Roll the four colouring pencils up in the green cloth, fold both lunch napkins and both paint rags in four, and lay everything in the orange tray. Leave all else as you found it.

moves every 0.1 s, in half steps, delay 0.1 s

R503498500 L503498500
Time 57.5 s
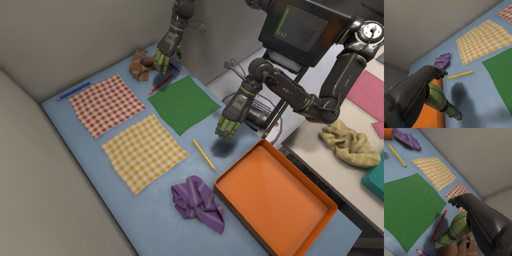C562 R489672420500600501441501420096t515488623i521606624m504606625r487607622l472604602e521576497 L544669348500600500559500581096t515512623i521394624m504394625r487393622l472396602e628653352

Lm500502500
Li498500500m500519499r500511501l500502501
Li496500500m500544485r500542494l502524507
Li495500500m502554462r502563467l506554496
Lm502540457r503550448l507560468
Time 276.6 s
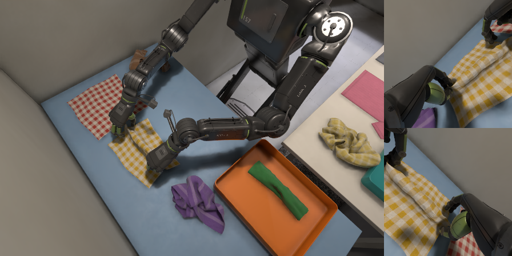C562 R446698352498600497436497423046t515516624i523577625m506577625r490541563l479539559e494655441 L480692313495600497586506551000t516456621i524444624m506444624r490457556l478458551e580651339

R503508500r500500502
R503508500502500499500r500500502
R501508502
R500506500
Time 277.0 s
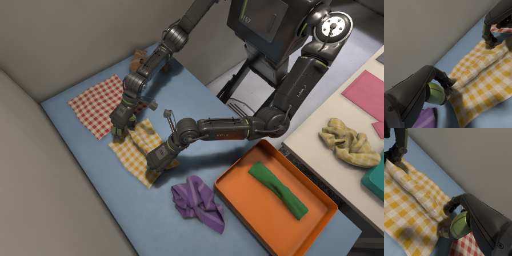C562 R446700351499600498436498423046t515516624i523577625m506577625r490540566l479539559e494655440 L480692313495600497586506551000t516456621i524444624m506444624r490457556l478458551e580651339

R503506500
R503504500
hold
hold
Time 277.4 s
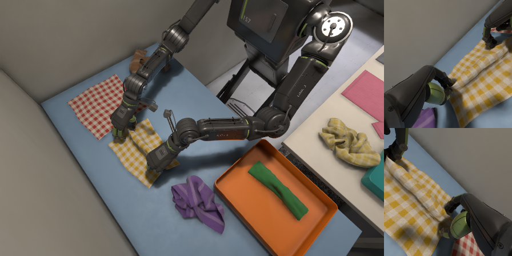C562 R446702351499600498436498423046t515516624i523577625m506577625r490541566l479539559e495655440 L480692313495600497586506551000t516456621i524444624m506444624r490457556l478458551e580651339

hold
R507498502
R513500503
R513504503
R507504502
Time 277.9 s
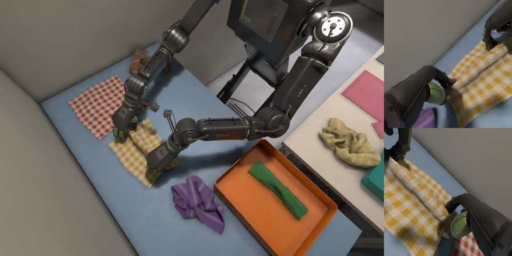C562 R448702351499600498436498423046t515516624i523577625m506577625r490541566l479539559e495655440 L480692313495600497586506551000t516456621i524444624m506444624r490457556l478458551e580651339

R503504500
R501504502
R501504502
R503506503
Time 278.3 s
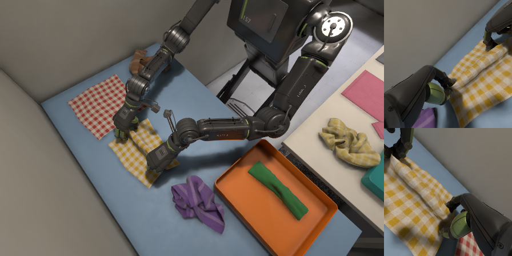C562 R448704351499600498436498423046t515516624i523577625m506577625r490541566l479539559e496656440 L480692313495600497586506551000t516456621i524444624m506444624r490457556l478458551e580651339

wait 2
Rt501500500
hold
Rt501501500
Rt501506500i500497500m500497500r500500499
Rt500504500i500496500m500496500r500499500
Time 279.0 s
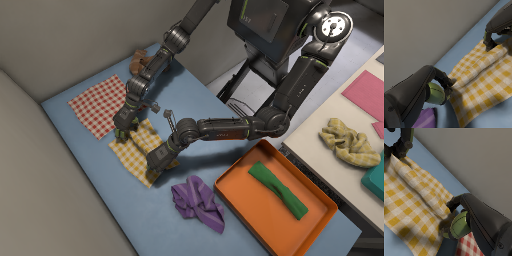C562 R448704351499600498436498423046t515516624i523577625m506577625r490541566l479539559e496656440 L480692313495600497586506551000t516456621i524444624m506444624r490457556l478458551e579651339

R501502502498500501500t501505500i500497500m500498500r500499500
Rt500503500i500497500m500497500r500500501
Rt501504500r500501500
R501502504498500501500t500503500i500496500m500496500
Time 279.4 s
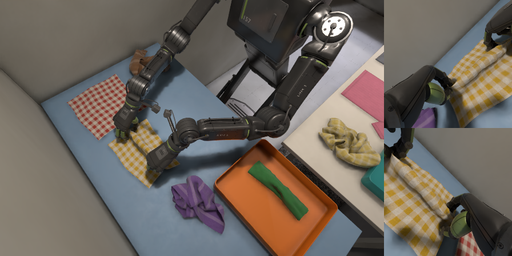C562 R448704351499600498437497423038t515520624i523573625m506574625r490540566l479539559e496656440 L480692313495600497586506551000t516456621i524444624m506444624r490457556l478458551e579651339

Ri500498500m500499500
R501504504498500501500t500508499i500496499m500496499r500500498l500501498
R501504504497500503500t500504500i500497500m500497500r500500501l500500501
Rt500503500i500497500m500497500r500499500l501500500
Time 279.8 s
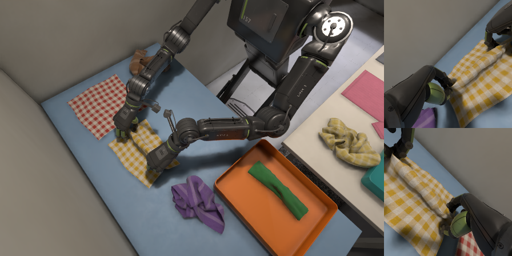C562 R448704351498600497437496423031t515524624i523569625m506570625r490541565l479539559e496657441 L480692313495600497586506551000t516456621i524444624m506444624r490457556l478458551e579651339

R503502503498500501500t501508498i500494499m500495499r500500498l500500498
R501504502498500501500t501515496i499491498m500492497l501500497
R501504502497500503500r500500497
Ri499495499m500495499r500500497l501501498
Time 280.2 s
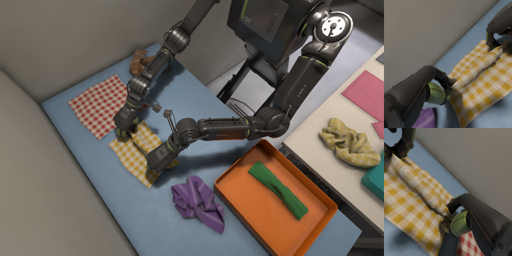C562 R448704351497600495437495423014t516534622i523562624m506563624r490540564l479539557e497657442 L480692313495600497586506551000t516456621i524444624m506444624r490457556l478458551e579651339

R503498503497500503500t500504499i500496499m500496499l500500498 L501496502
Rt500503500m500497500r500500497l500500498
R501498502498500501500t500503500i500497500m500497500r500500497l500500498
R501496502498500501500t500504500i500497500m500497500l500501498
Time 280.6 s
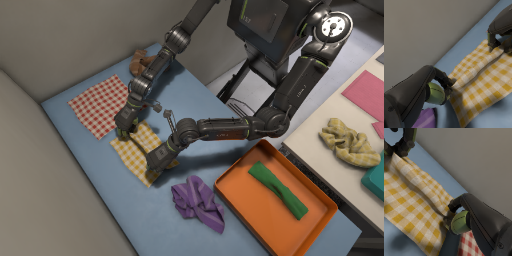C562 R448705351495600494437492423000t516542620i523557623m506558622r490540560l479539555e497658443 L480692313495600497586506551000t516456621i524444624m506444624r490457556l478458551e579651339

Ri500496499m500496499r500501498l500501498
Rt501506498i499495499m500496499r500501498l500501498
Rm500495499
Ri499494499r499501499l500501499
Rt501507497
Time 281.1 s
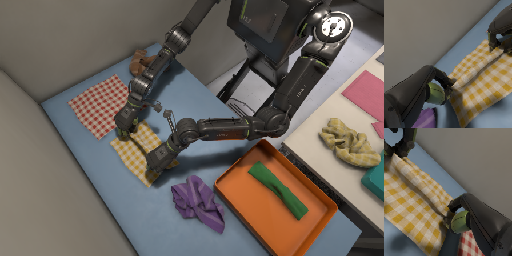C562 R448705351495600493437491423000t516542621i523556624m506556624r490541557l478541551e497659443 L480692313495600497586506551000t516456621i524444624m506444624r490457556l478458551e579651339

Rm499495498r499501499
Rt501509497i499494498r500502499
hold
Rm500495498
hold
R501494502 L501494502
R503484503 L503488500
R503470503t501510497m500494498 L504480502
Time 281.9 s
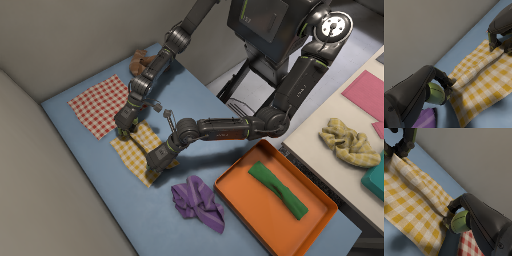C562 R448704351495600493437492423000t516542622i523555625m506555624r490543556l478542551e497659443 L480692313495600497586506551000t516456621i524444624m506444624r490457556l478458551e579651339

R503458503 L505474503498500501500
R503450503i499493498 L505472503
R504448505m499493497e484488503 L505470503500500503500
R504450505t501511496i499492497 L505468503500500503500
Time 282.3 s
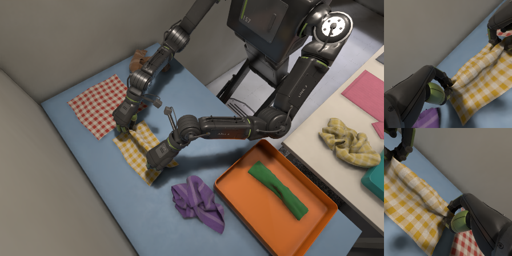C562 R449696352495600493437491423000t516542622i523555625m507556625r490543556l478542551e496658444 L481687313495600496586507551000t516456621i524444624m506444624r490457556l478458551e580650338

R505450503 L507468505498500501500e505490488
R508450506500500503500 L509464505497500503500
R510450510498500504500e485490510 L511464507495500504500
R514452511498500504500e485490513 L513462510495500504500
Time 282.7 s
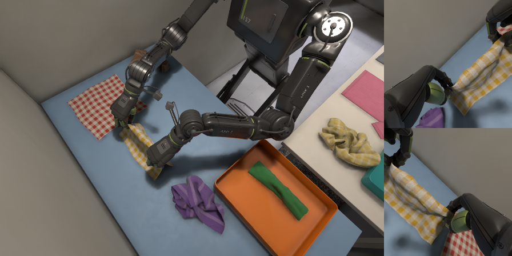C562 R449686352494600493437491423000t516541622i524555625m506555625r490543556l478542551e493656445 L482680314493600495586509551000t516456621i524444624m506444624r490457556l478458551e582649335

R516454513498500504500 L516460513497500503500
R516460513498500504500 L514464511497500503500
R512468511498500504500 L510472510497500503500
R506480508 L508482506
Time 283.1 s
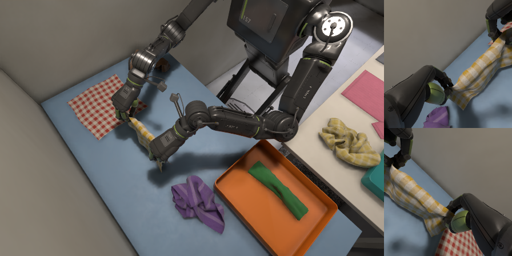C562 R452676355490599491437487423000t516541622i524555625m506555625r490543556l478542551e491655448 L485672316490599492585513551000t516456621i524444624m506444624r490457556l478458551e585649334

hold
R501496502
hold
hold
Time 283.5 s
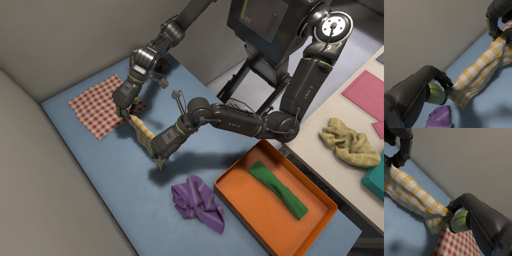C562 R453674356490599491437486423000t516541622i524555625m506555625r490543556l478542551e490655448 L485670317489599491585514551000t516456621i524444624m506444624r490457556l478458551e585649333

hold
hold
hold
hold
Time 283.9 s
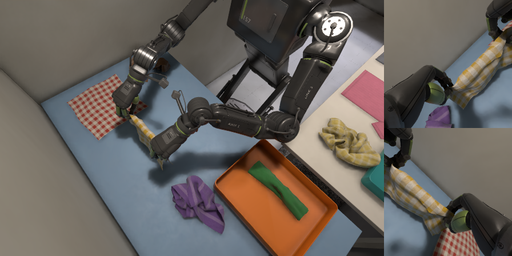C562 R453674356490599491437486423000t516541622i524555625m506555625r490543556l478542551e490655448 L485670317489599491585513551000t516456621i524444624m506444624r490457556l478458551e585649333

hold
hold
hold
hold
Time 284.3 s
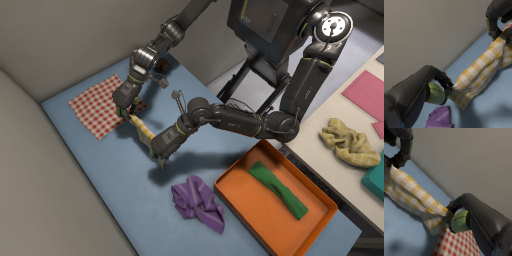C562 R453674355490599491437486423000t516541622i524555625m506555625r490543556l478542551e490655448 L485670317489599491585513551000t516456621i524444624m506444624r490457556l478458551e585649333

hold
hold
R508502506498500501500 L508502506497500503500
R514508511497500503500 L516508513
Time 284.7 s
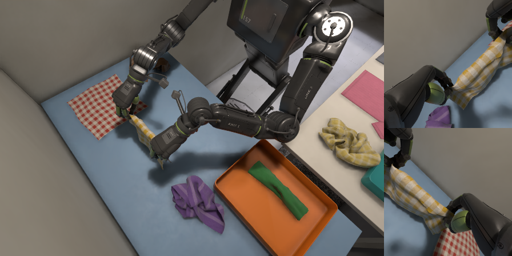C562 R453674355490599491437486423000t516541622i524555625m506555625r490543556l478542551e490655448 L485670317489599491585513551000t516456621i524444624m506444624r490457556l478458551e585649333

R521514519497500505500 L521514519495500504500
R526516523495500507500 L526518523495500507500
R527518524494500505500 L527522524495500507500
R526520523494500505500 L527522524495500507500
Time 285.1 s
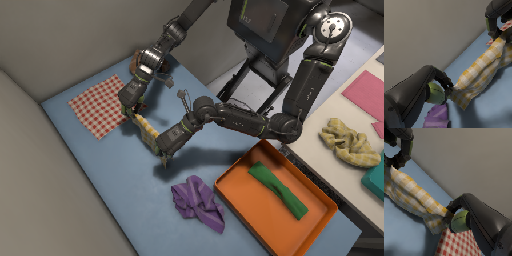C562 R457677359486598488438482424000t516541622i524555625m506555625r490543556l478542551e493660454 L489674320486598488585518550000t516456621i524444624m506444624r490457556l478458551e591653334

R526522523495500507500 L526524523494500505500
R526522523495500507500 L526524523494500505500
R526522523494500508500 L526524523494500508500
R526524523494500508500 L526526523494500508500
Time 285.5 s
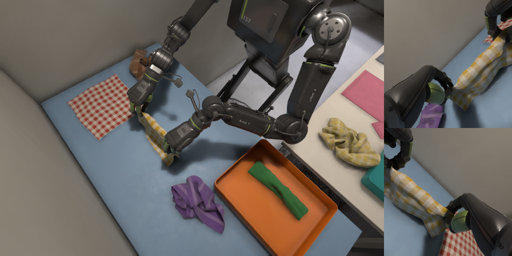C562 R462682363482597484439476425000t516541622i524555625m506555625r490543556l478542551e497665461 L495679325482597484584524549000t516456621i524444624m506444624r490457556l478458551e598658337

R525524521494500508500 L526526523494500508500
R525524521494500508500 L526526523494500508500
R525524521494500508500 L526526523494500508500
R525524521494500508500 L526526523494500508500
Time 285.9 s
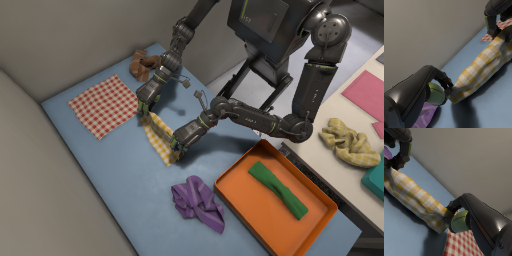C562 R467687368476595479441468426000t516541622i524555625m506555625r490543556l478542551e503670469 L500685329476595479582532548000t516456621i524444624m506444624r490457556l478458551e607663340

R525524524492500506500 L525524524494500508500
R525522524492500506500e525512537 L526524523494500508500
R525522524494500508500e525510534 L527522524492500506500
R526520523494500508500e530510530 L527522524492500506500
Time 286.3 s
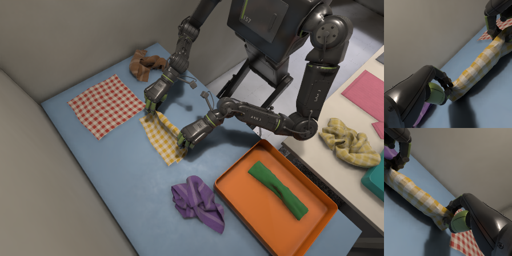C562 R473693372470592474443461428000t516541622i524555625m506555625r490543556l478542551e509673477 L506691334470592475580539546000t516456621i524444624m506444624r490457556l478458551e615667345

R528520521494500508500e534512532 L529522526494500508500
R529518523494500508500e537510532 L529520526494500508500e538510521
R527516524492500509500e538510534 L530516527494500508500e538508521
R525512524492500509500e538508531 L529512526492500509500e537508524
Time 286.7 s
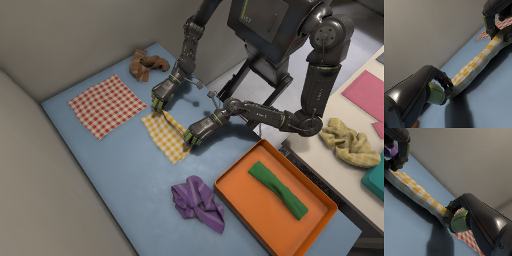C562 R478697377465589470445454430000t516541622i524555625m506555625r490543556l478542551e516676485 L512696339465589470578546544000t516456621i524444624m506444624r490457556l478458551e623670350

R522510521495500507500e532506523 L525510521494500508500
R517506514497500505500e524502517 L518506516497500505500
R511502507e512500508 L509502508497500503500
Re504500502
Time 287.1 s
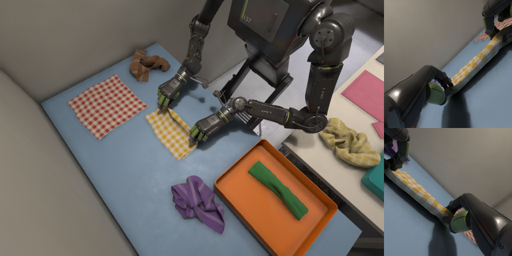C562 R483699381460585466448448432000t516541622i524555625m506555625r490543556l478542551e523677490 L517698344460585466575552541000t516456621i524444624m506444624r490457556l478458551e630672355

L500498500
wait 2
L501498502
R498500501
hold
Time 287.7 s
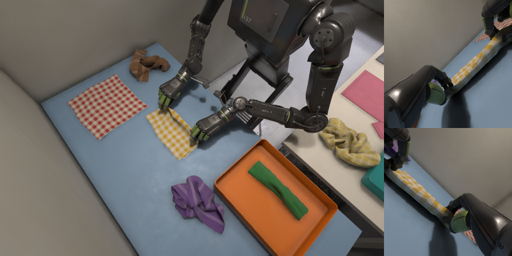C562 R483700381460585466448448432000t516541622i524555625m506555625r490543556l478542551e524677490 L517698344460585465575552541000t516456621i524444624m506444624r490457556l478458551e630672355

hold
R500498500
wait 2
Rt500509497i498494498m500495497r500500501 Lt501494498i499504499m500503499r500500501l500500501
R501498502t499499499i499502499m500503499r500499502l501498502 Lt500504501i500497500m500496500r500501502l501502502
Rt499487501i500511500m500511500r500499505l500499505 L502498499t499515502i500490501m500489501r500501505l501503507
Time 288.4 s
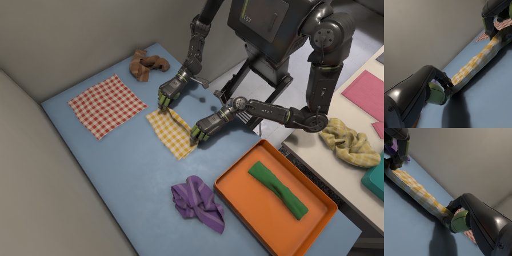C562 R483700381460585466448448432000t516541623i523555625m506555624r490543556l478542551e524677490 L517698344460585465575552541000t516457622i523443624m506444624r490457556l478458551e630672355

Rt499483502i501514501m500514501r500498505l500498505 Lt499519503i500488501m500487502r500502505l501502507
Ri501512501
Rr500500502l500500502 L501498502r500500502l500500502
Rr500500502l501500502 Lr500500502l500500502
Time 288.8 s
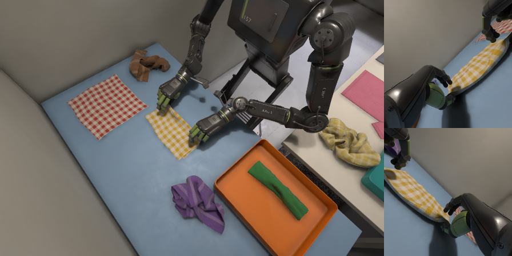C562 R483700381460585466448448432028t515526624i524569625m506569625r490541562l478539556e524677490 L517698344460585465575552541028t515474624i523432625m506431626r490459562l479461558e631671355

Rr500500502 Lr500500502l500500501
Rr500500502l501500502 Lr500500502
Rr500500502 Lr500500502
hold
R500498503r500499501l500500501 Lr500501501
Rr500499501 Lr500501501
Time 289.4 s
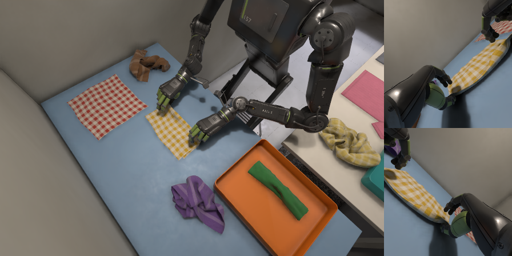C562 R483700381460585466448448432031t515524624i524570625m506570625r490541565l479539559e524677490 L517698344460585465575552541030t515476625i523431625m506431626r490459565l478461560e631671355

L503496500
R501496502
R500496503 L503498500
hold
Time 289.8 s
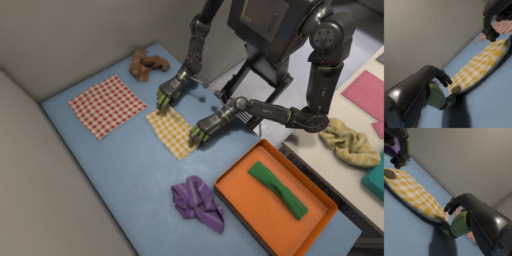C562 R483699382460585465448448432031t515524624i524570625m506570625r490540566l479539560e524677491 L517698344460585465575552541030t515476625i523431625m506431626r490460566l478461560e631671355

R500498503 L503498500
hold
R500498503
R500498503 L502498499
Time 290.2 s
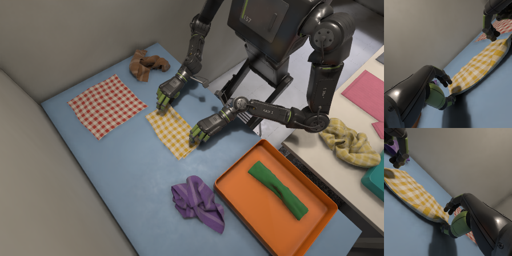C562 R483699382460585466448448432031t515524624i524570625m506570625r490540566l479539560e524677491 L518698343460585465575552541030t515476625i523431625m506431626r490460566l478461560e631671355

R500498503
hold
R500498503 L503498500
hold
R500498503 L503498500
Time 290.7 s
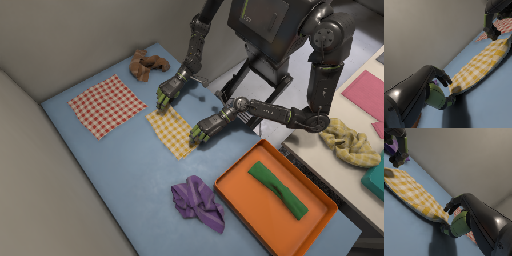C562 R483699382460585466448448432031t515524624i524570625m506570625r490540566l479539560e523676492 L518698343460585465575552541030t515476625i523431625m506431626r490460566l478461560e632671354

R500498503
R500498503 L502498499
L502498499
R500498503
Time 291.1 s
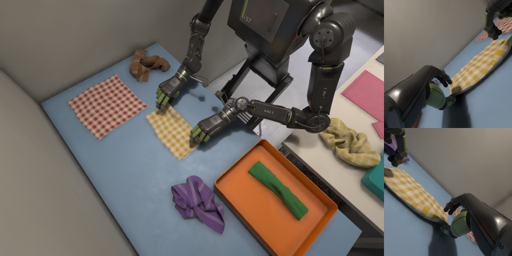C562 R482699383460585466448448432031t515524624i524570625m506570625r490540566l479539560e523676492 L518698343460585465575552541030t515476625i523431625m506431626r490460566l478461560e632671354

L503498500
R500498503 L504498499
R495498509 L507498496
R488498517 L515496490
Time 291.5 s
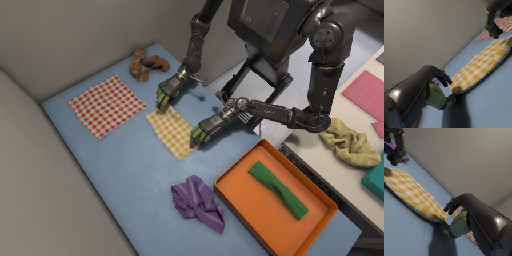C562 R482699383460585466448448432031t515524624i524570625m506570625r490540566l479539560e523676492 L519698343460585465575552541030t515476625i523431625m506431626r490460566l478461560e632671354

R485496525 L521496485
R484496528 L523496484
R483496527 L523496484
R483498527 L523496484
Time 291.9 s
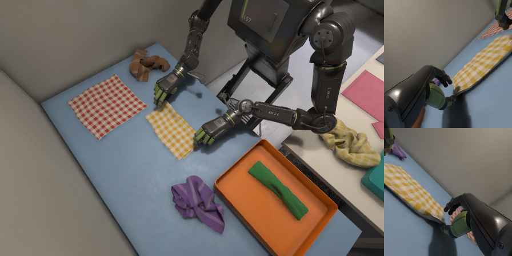C562 R479699388460585466448448432031t515524624i524570625m506570625r490540566l479539560e521674497 L523697340460585465575552541030t515476625i523431625m506431626r490460566l478461560e637668352

R483496524e486488524 L521496485
R481494524e485486523 L519494485
R471488516500502497500t500492500i500508500m500508500e475484513 L515488487502502496500t500508500i500492500m500492500
R458478503502504493500e453482497 L512480490504506492500
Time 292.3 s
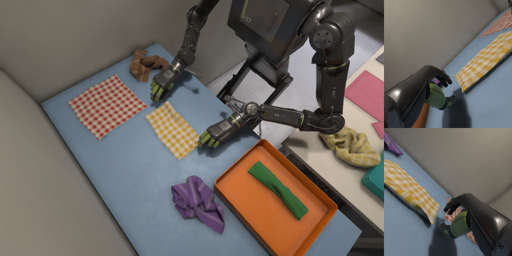C562 R475698393460585466448448432031t515524624i524570625m506570625r490540566l479539560e519672502 L527697336460585465575552541030t515476625i523431625m506431626r490460566l478461560e641666350

R447468495505506491500 L506472492505510488500
R443464490507506489500 L502468493504510486500
R441464488505504491500 L503466495504510486500i500499500
R443464490505504491500 L505466496506510485500
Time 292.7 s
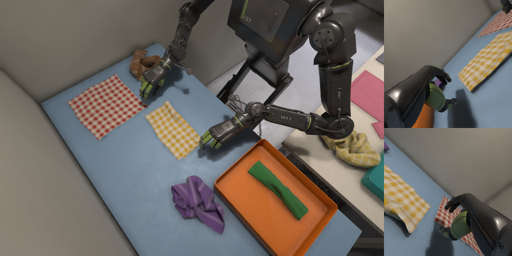C562 R464693393464588470442454433046t515517624i524577625m506577625r490540566l479539560e507667500 L529692334465589470581545538045t515483625i523423625m506423626r490460566l478461560e642659342

R443462490505504491500 L506466498507510486500
R443462490505506491500 L504466499505510488500
R457470494504504492500 L503474497502508490500
R480484498 L502486499
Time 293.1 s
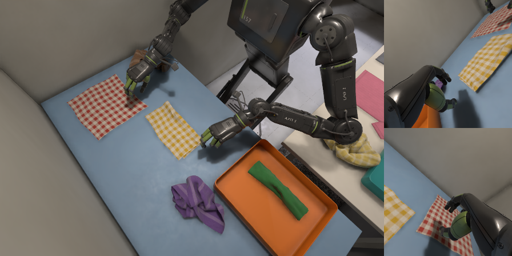C562 R451685391470592474437461433046t515516624i524578625m506578625r490540566l479539560e496662494 L530685334472593476588534533046t515484625i523423625m506423626r490460566l478461560e640652333

hold
hold
hold
hold
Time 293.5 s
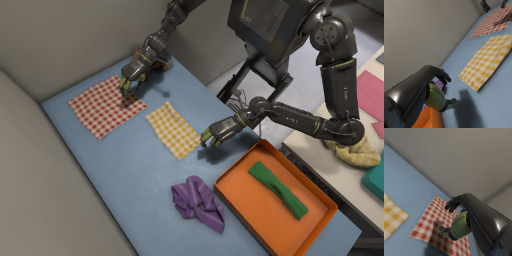C562 R449683390472593475436462433046t515516624i524578625m506578625r490540566l479539560e494660493 L531683333474594477589533532046t515484625i523423625m506423626r490460566l478461560e639650332

hold
L500500500
hold
hold
hold
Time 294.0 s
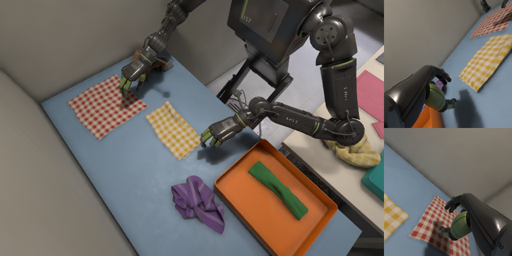C562 R449684390472593475436462433046t515516624i524578625m506578625r490540566l479539560e494660493 L530683333474594477589533532046t515484625i523423625m506423626r490460566l478461560e639650332

L494500505500506497500t500504500i500496500m500496500
L486500509502514496500
L479500515501520494500
L474502519501526492500
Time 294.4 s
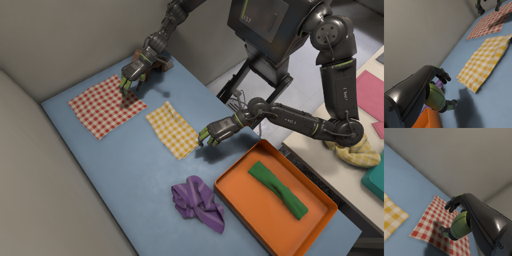C562 R449684390472593475436462433046t515516624i524578625m506578625r490540566l479539560e494660493 L528684334475595480592530525052t515487625i523419625m506420626r490460566l478461560e638650331

L471502521501530492500
L468502521502530493500
L468502521502528493500e461482478
L470502520501528492500
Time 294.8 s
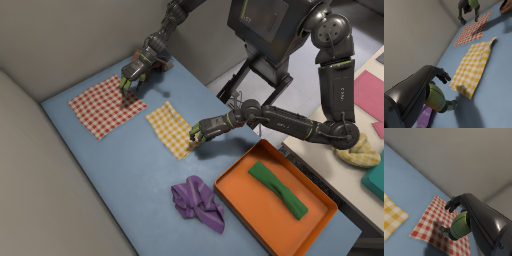C562 R449684390471593475436462433046t515516624i524578625m506578625r490540566l479539560e494660493 L521685339477596486597524505053t515487625i524419625m506419626r490460566l478461560e631647327

L470502520501528492500
L471502521502530493500
L471502521502530493500
L471502521501528492500
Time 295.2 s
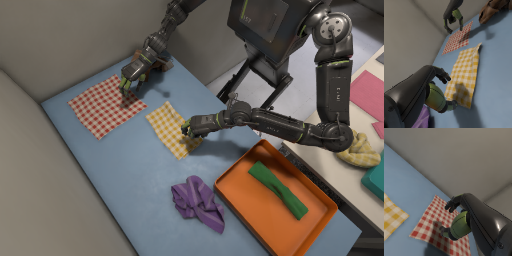C562 R449684390472593475436462433046t515516624i524578625m506578625r490540566l479539560e494660493 L515686344480598491597518483053t515487625i524419625m506419626r490460566l478461560e622644323

L469502523501528492500
L468502521501528492500
L470502520502530493500
L471504521502530493500
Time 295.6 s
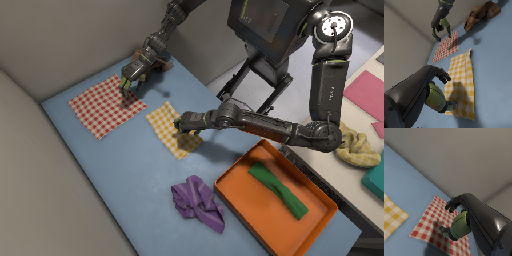C562 R448684390471593475436462433046t515516624i524578625m506578625r490540566l479539560e494660493 L507687348486599495592512462053t515487625i524419625m506419626r490460566l478461560e610641321

L471504521501528492500
L470502520501528492500
L470502520501528492500
L471502521501528492500
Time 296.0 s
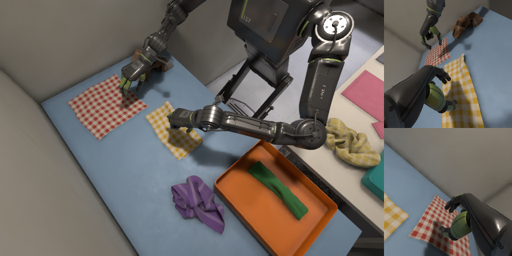C562 R448684390472593475436462433046t515516624i524578625m506578625r490540566l479539560e494660493 L501689353491600499582506443053t515487625i524419625m506419626r490460566l478461560e598640322

L474502519502530493500
L479502515502528493500
L480506514501520494500
L483514514500514497500
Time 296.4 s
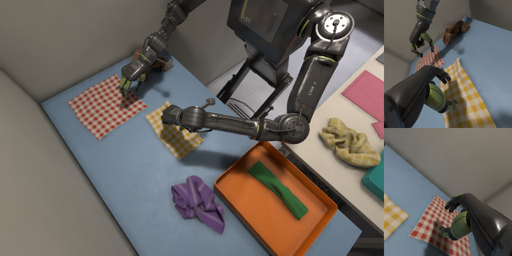C562 R448684390472593475436462433046t515516624i524578625m506578625r490540566l479539560e494660493 L495690357498600501568503427053t515487625i524419625m506419626r490460566l478461560e586639326

L489526509
L498536504
L503532500
L503524500
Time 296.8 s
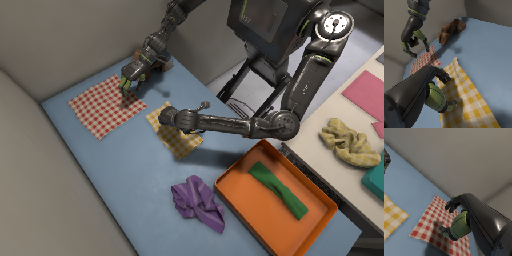C562 R448684390472593475436462433046t515516624i524578625m506578625r490540566l479539560e494660493 L493696359499600502565502424053t515487625i524419625m506419626r490460566l478461560e581641330

L501516502
L503512500
L502510499
L502508499
